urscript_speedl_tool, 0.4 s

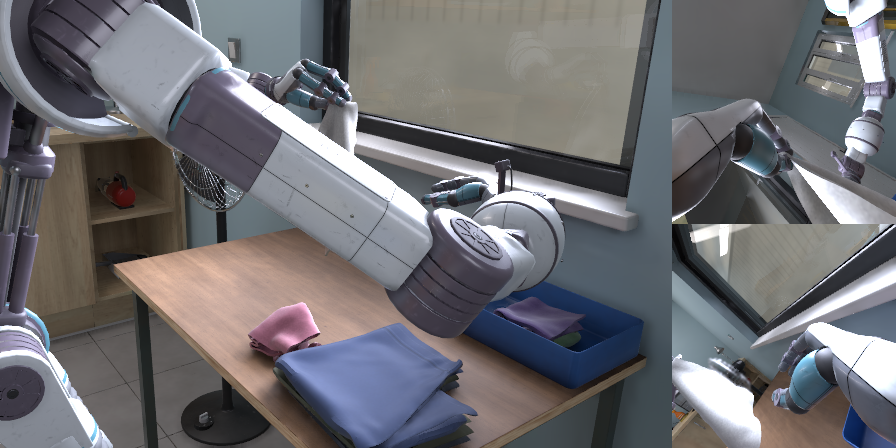R 216 352 1282, -84 22 49, 49 -7 87, 34, tips 22 31 153, 30 85 155, 6 85 154. L 11 172 1354, 87 32 -38, -6 82 56, 0, tips 21 -46 155, 30 -64 155, 6 -61 154. Base. Camera 619, 1 31 95, 100 -2 0

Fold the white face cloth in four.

speedl(in_tool([-0.018, 0.010, 0.015, -0.08, 0.10, 0.16]), a=5) # right
rq_move(182) # right
set_thumb([0.000, 0.000, 0.000]) # right
set_index([0.000, 0.000, 0.000]) # right
set_middle([0.000, 0.000, 0.000]) # right
speedl(in_tool([0.004, -0.001, -0.001, 0.00, 0.00, 0.00]), a=5) # left
rq_move(255) # left
set_thumb([0.000, 0.000, 0.000]) # left
set_index([0.000, 0.000, 0.000]) # left
set_middle([0.000, 0.000, 0.000]) # left
set_base([0.000, 0.000, 0.000])
